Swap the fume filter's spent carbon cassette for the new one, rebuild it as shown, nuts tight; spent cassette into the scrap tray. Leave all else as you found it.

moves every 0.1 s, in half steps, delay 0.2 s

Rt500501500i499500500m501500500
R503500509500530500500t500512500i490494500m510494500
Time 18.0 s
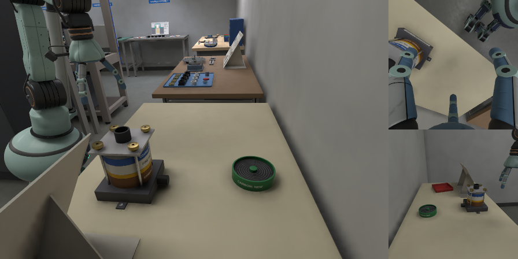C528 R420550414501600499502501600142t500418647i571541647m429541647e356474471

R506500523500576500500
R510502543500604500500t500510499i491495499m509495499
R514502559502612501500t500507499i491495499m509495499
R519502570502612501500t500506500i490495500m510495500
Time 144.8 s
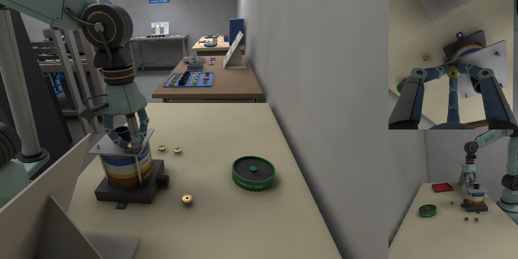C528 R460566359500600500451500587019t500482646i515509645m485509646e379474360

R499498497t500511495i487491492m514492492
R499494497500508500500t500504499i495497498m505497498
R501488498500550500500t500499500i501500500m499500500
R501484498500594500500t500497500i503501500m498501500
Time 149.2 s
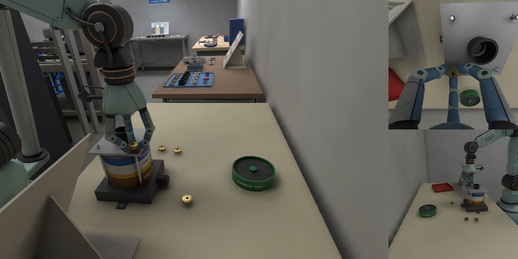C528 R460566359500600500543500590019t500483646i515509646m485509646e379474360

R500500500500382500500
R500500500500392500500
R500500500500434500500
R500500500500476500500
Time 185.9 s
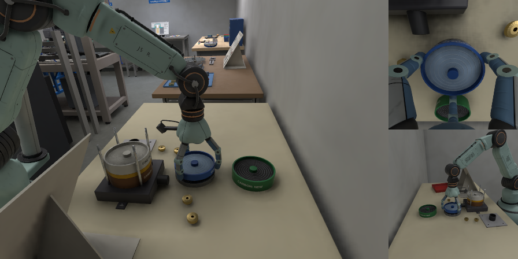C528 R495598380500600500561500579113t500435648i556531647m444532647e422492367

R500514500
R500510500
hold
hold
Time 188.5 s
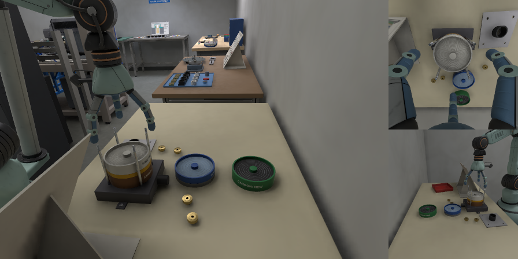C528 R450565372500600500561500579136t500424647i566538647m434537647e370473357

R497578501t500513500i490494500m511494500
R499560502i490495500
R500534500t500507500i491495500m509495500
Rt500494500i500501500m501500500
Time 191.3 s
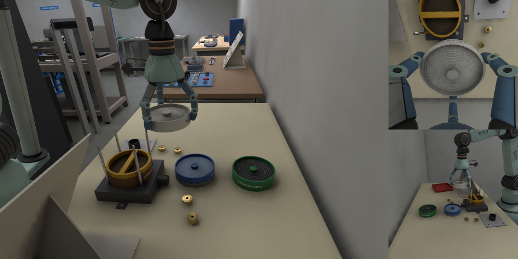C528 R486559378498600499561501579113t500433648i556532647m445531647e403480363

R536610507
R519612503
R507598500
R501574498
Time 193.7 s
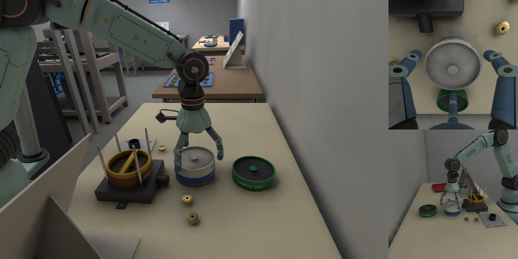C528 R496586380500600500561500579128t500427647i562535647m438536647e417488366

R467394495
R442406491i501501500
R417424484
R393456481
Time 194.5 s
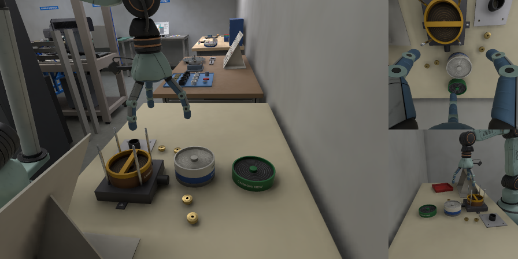C528 R467555375501600500561500579136t500424646i566538646m434538647e380474359

R443556489
R473574494
R491584499
R498588499
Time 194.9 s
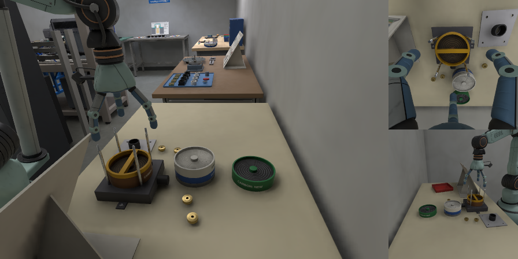C528 R451563372500600500561500579136t500424646i566538646m434538647e370473357

R500584500t500507500i494497500m505498499
R500574500t500513500i489494500m510495499
R500562500i489494500m510494500
R500534500t500507500i496497500m509495500
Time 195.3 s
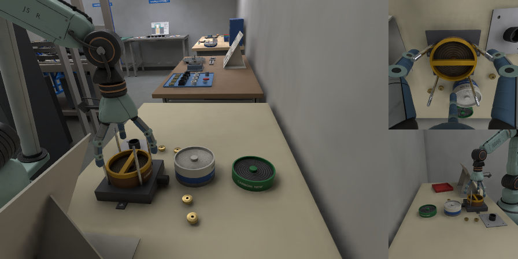C528 R450582372499600500561501579129t500428647i562536647m437536647e379474359

Rt500498500i499499500m501499500
Rt500499501i492495501m507496501
Rt500505502i484491501m514492501
Rt500511502i479488501m521488501
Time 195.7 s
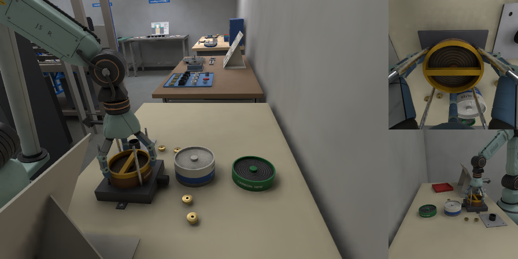C528 R450588372500600500561501579117t500432646i557533646m443533646e382474359

Rt500512502m520490501
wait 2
R500500500
R500486500
R500466500
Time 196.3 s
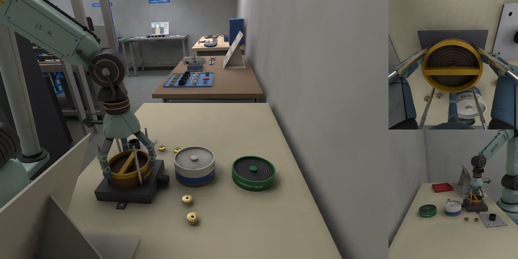C528 R450588372500600499561501579114t500433647i555531647m444531647e381474359

R498446499
R500432500
R500424500
R500424500
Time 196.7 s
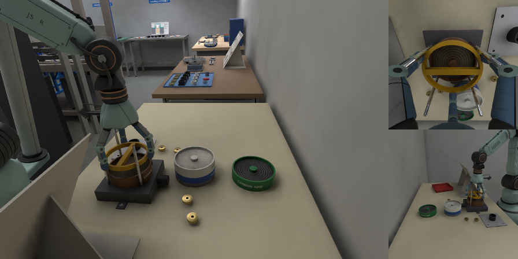C528 R450577372500600500561500579114t500433648i555531647m444531647e375474358

R502424501
R505432508
R513450528
R527472551
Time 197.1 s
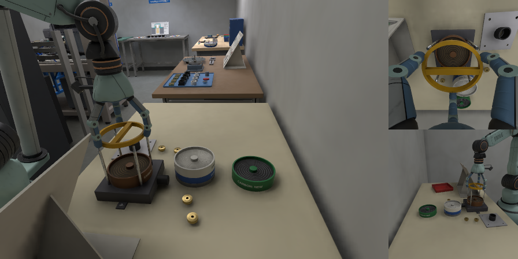C528 R451561372500600500561500579114t500433648i556531647m444531647e369473357

R541490577
R548498595
R553502609
R556502615
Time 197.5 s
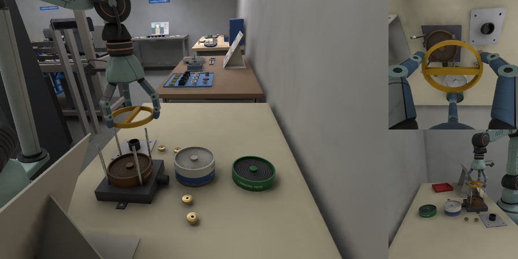C528 R458557387499600499561501579114t500433648i556531647m444531647e380474358

R557502618
R556504615
R555516613
R555534610
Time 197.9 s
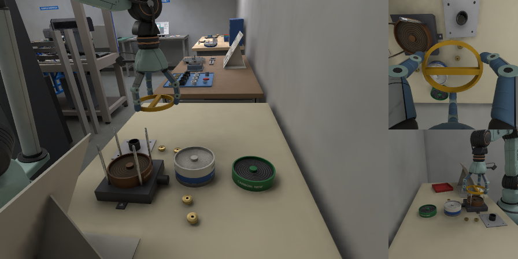C528 R470557412499600499561502579114t500433648i556531647m444531647e398479368

R548558595
R538580577
R526598555
R518606535
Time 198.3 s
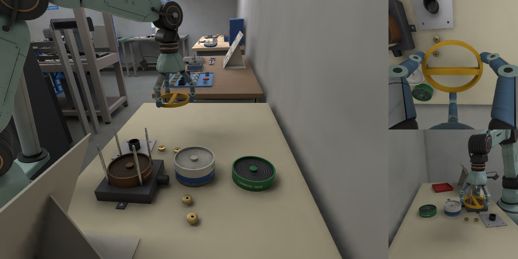C528 R481568433499600499561502579114t500433648i556531647m444531647e413489382

R510612518
R506610506
R502596501
R498576499
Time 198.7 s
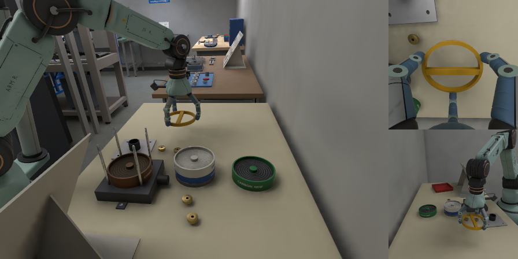C528 R483591438499600499561501579114t500433648i556531647m444531647e421496389

R498540499
hold
R501500498
hold
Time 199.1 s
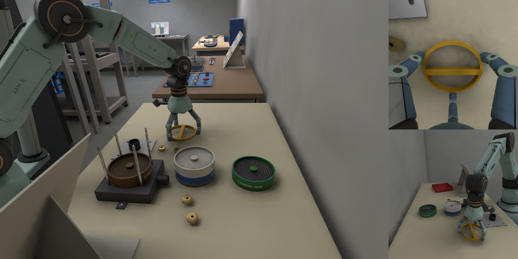C528 R483602438499600500561501579114t500433648i556531647m444531647e424499391

R500502500
R502512501
R502520501
R502516501
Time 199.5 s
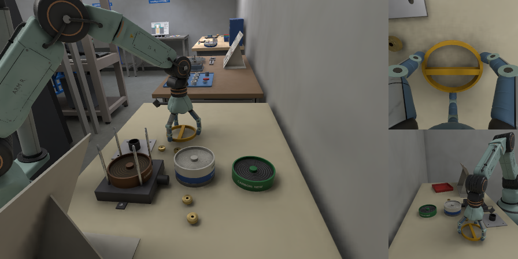C528 R483603438500600500561500579114t500433648i556531647m444531647e424499391

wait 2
R500502500t500505501i490495501m509495501
Rt500501500i500500501m500500501
R500500500t500498500i502501500m498501500
R500494500t500496500i503502500m497502500
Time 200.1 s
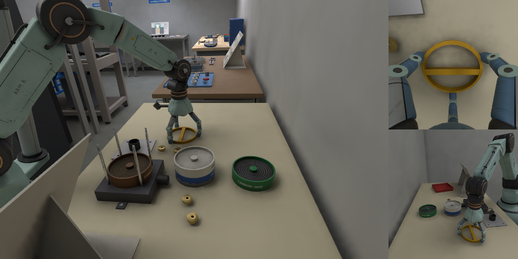C528 R483604438500600500561500579115t500432648i556531647m444531647e424499391

R500472500t500491500i508505500m491505500
R500442500t500499500i503502500m497502500
R500414500t500496499i506504500m494504500
R498396499t500499499
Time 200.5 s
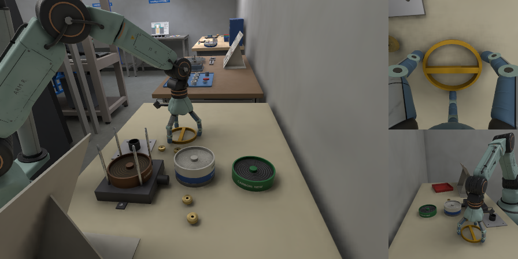C528 R483600438500600500561500579129t500425648i562535647m438535647e423497390

R495388492
R492388483
R486392467
R476402449
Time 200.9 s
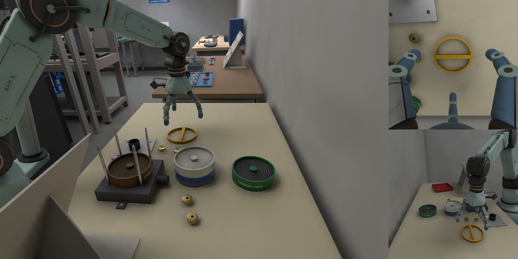C528 R483578437500600500561500579136t500424647i566537647m434537647e416491385

R464420427
R455440408
R447464394
R444484385
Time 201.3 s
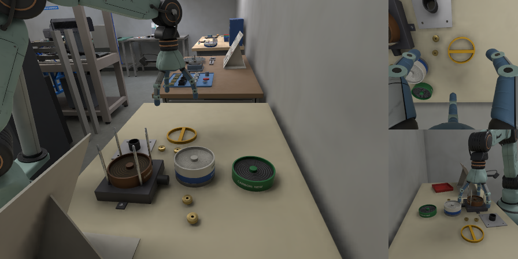C528 R477558424500600500561500579136t500424647i566537647m434538647e404482373

R443496382
R442500381
R442500384
R444502385
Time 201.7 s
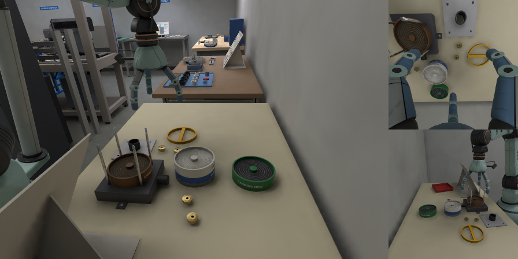C528 R464555400500600501561499579136t500424647i566537647m434538647e386475360

R449510395
R459522416
R475550448
R489576476
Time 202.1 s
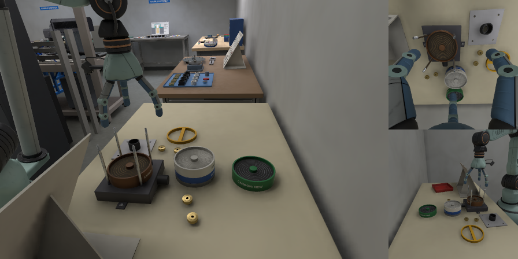C528 R453556377500600501561499579136t500424647i566537647m434537647e370473357

R498588492
R499590497
R500590500
R500588500t500507500i495498500m505498500
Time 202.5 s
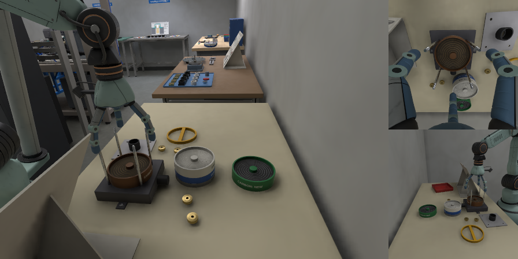C528 R450572372499600500561500579136t500424647i566537647m434537647e374474358

R500576500t500513500i490495500m510495500
R498560499i490495500m510495500
R498536499t500507500i491495500m509495500
Rt500497501i496498501m503498501
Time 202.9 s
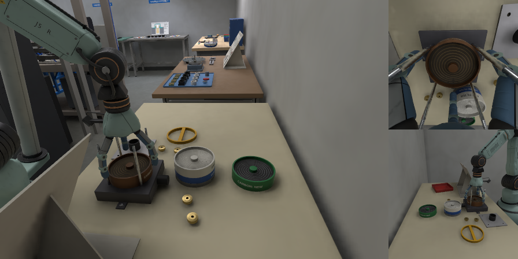C528 R450590372499600500561501579120t500433647i559534647m441534647e384475360

Rt500507502i484491502m516491502
Rt500517502i473484500m527485500
Rt500520501i470483499m531483499
hold
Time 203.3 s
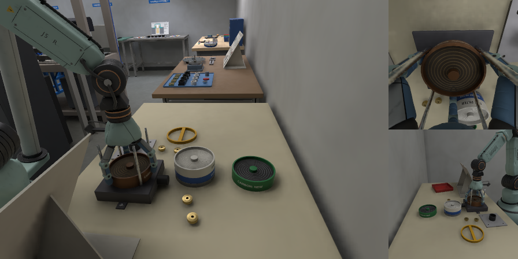C528 R450593372500600500561500579114t500434648i556532647m443532647e385475360

Ri470484499
hold
R500498500
R500484500m530484499
R500466500
R500444500
R500428500
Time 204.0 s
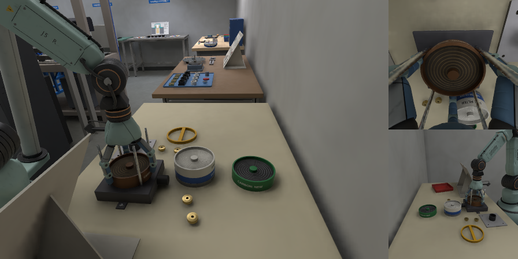C528 R450591372500600500561501579113t500435648i556532647m444531647e383475359

R500422500
R500420500
R500420500
R502424501
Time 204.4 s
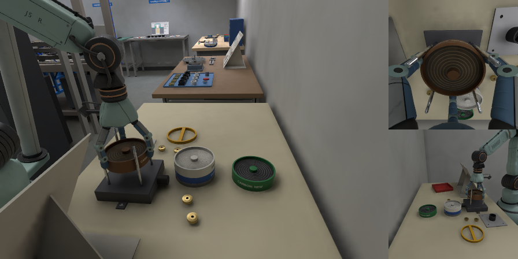C528 R450575372500600500561500579113t500435648i556531647m444531648e373474358

R503424499
R508432498
R529450493
R552472486
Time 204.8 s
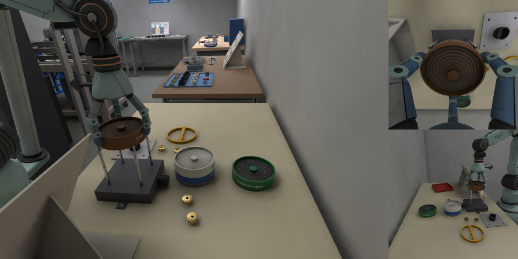C528 R451559372500600500561500579113t500435648i556531647m444531648e368473357

R579490482
R599498476
R610502471
R612504463
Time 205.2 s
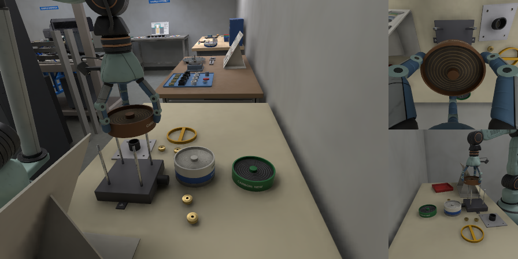C528 R463553368499600500561501579113t500435648i556531647m444531648e382475360

R609508450501500498500m530486499
R600510434
R582514415
R562520402
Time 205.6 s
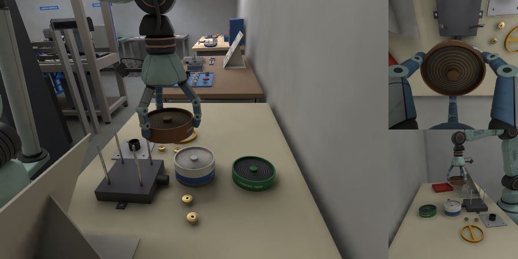C528 R487554359499600501561500579113t500435648i556531647m444531648e405481359

R541524390
R523526384
R507526383
R498528379
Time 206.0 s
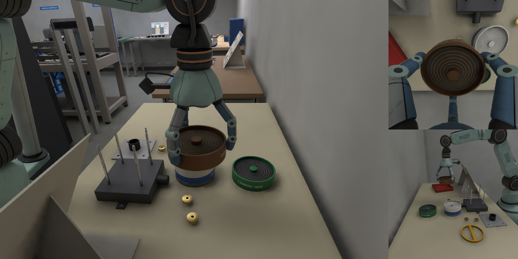C528 R499559337499600501561500579113t500435648i556531647m444531648e416488353

R490528379
R491528382
R491526382
R492528380
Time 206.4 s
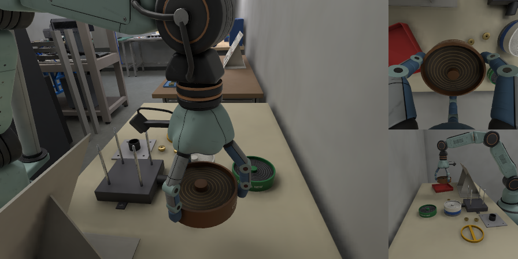C528 R499565311500600501561500579113t500435648i556531647m444531648e421492343

R491528382i469485499
R489528381
R491528382
R493530386
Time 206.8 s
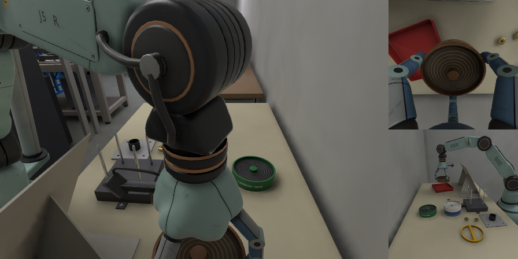C528 R497571285499600501561500579113t500435648i556532647m444531648e426500330

R494542396
R493554412
R495562442
R497560472
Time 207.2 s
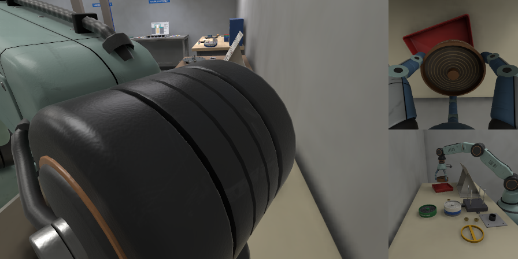C528 R495579262499600500561500579113t500435648i556532647m444531648e430513316

R501538491
R501512498
hold
R499498502
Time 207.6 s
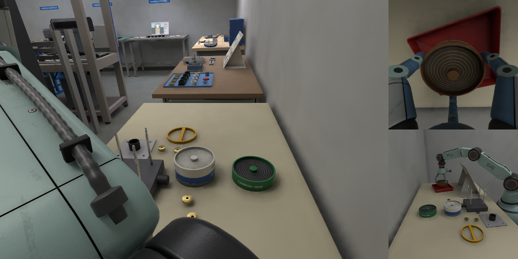C528 R494589256499600500561500579113t500435648i556532647m444531648e431517313

hold
R501502503
R499512509
R498526513
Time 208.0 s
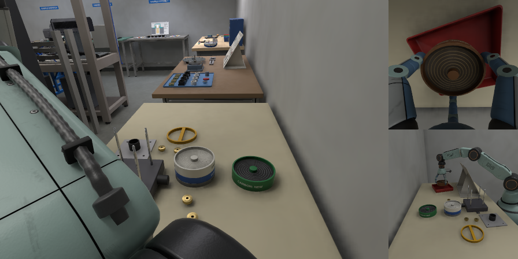C528 R494589256500600500561500579113t500435648i556532647m444531648e431516314

R498538511
R499542504
R500536500
R500524500
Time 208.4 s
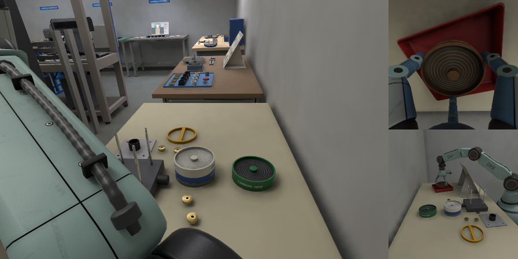C528 R494596258499600500561501579113t500435648i556532647m444531648e432516315

R500510500
Ri468486499
R500504500
hold
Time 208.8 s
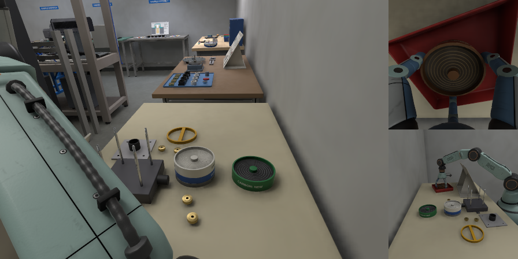C528 R494600258500600499561501579113t500435648i556532647m444532647e432517314

Rt500514501i476489500m522489500
Rt500505501i492496501m508496501
Rt500499500i501500500m499501500
R500502500t500497500i503502500m497502500
R500496500t500495500i504502500m496502500
R500470500t500493499i506504500m494504500
R502440504
R509422527t500494499i506504499m494504499
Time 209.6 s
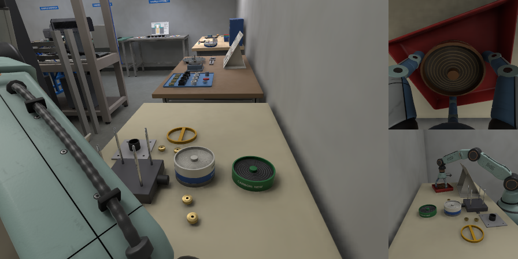C528 R494598258500600500561501579125t500429648i561535647m439534647e432516315

R520420554
R532448586
R542480608t500499500i501501500
R546496620
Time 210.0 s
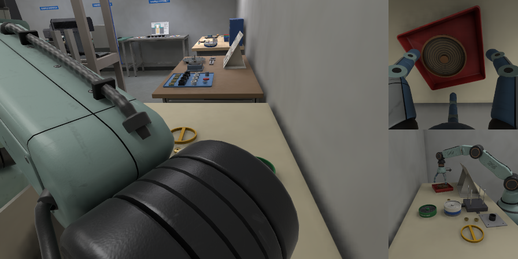C528 R498583269500600500561500579138t500423647i567538647m434538647e431510322

R548500627
R547500626
R548500624
R547500626
